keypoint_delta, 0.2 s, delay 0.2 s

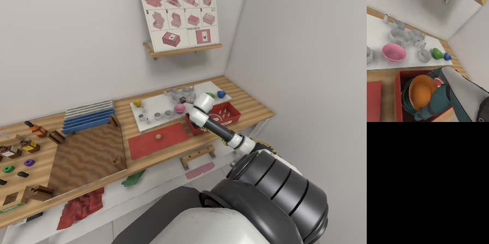R 109 527 510, -1 100 0, 30 0 95, 95, tips 15 -8 124, 24 103 125, 6 102 125, -10 42 57, -22 42 52. Base. Camera 608, 1 75 66, 100 -2 0

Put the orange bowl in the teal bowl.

R499524499504500515495500486t501509502i500494501m500497501r500499500l501500500 B500500500
